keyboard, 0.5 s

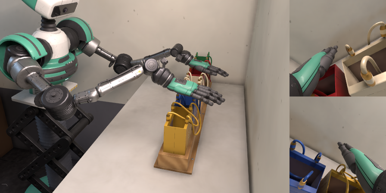R 179 457 890, 34 94 0, 89 -32 -32, 29, tips 55 104 74, 27 144 96, 4 153 102, -18 145 97, -40 123 85. L 303 518 1265, 27 95 -17, -93 31 22, 29, tips 55 -104 74, 27 -143 97, 4 -153 102, -17 -145 97, -40 -123 85. Base. Camera 641, 0 42 91, 100 1 0

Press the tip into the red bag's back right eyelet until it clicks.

L> d3 f1 s6
